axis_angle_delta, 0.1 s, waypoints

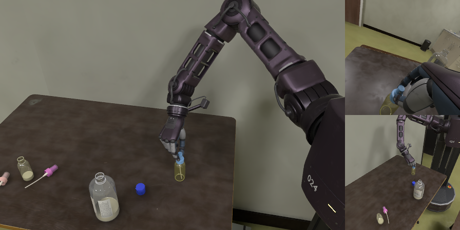R 325 -316 97, -16 26 -95, 73 68 6, 1, tips 14 32 103, 16 54 105, 6 38 53, -9 36 47, -18 35 43. Camera 495 291 731, -19 -77 -61, -97 24 0

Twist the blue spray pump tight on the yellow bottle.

position: -0.3 -0.1 -1.6; rotation: 0.05 0.12 -0.99 14.1; gripper: 0.0; thumb: 0.1 1.9 -0.8; index: 0.1 -2.4 -1.0; middle: 0.0 0.0 0.0; ring: 0.1 -0.1 0.0; little: 0.0 0.0 0.0
